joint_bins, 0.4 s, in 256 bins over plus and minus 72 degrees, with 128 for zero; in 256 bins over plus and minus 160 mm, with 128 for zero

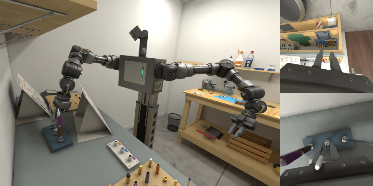R joints 101 3 -118 70 -62 2 -14, 670 -88 968, 31 -4 -95, -12 -99 0, 22. L joints 72 131 -110 88 -35 51 27, 94 702 975, 59 -32 -74, 54 84 7, 22. Torso joints 771. Base. Camera 917 616 1341, -79 -55 -28, -59 80 9

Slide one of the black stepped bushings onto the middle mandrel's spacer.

135 129 131 130 122 133 128 52 128 128 128 128 128 128 128 52 128 128 128 128
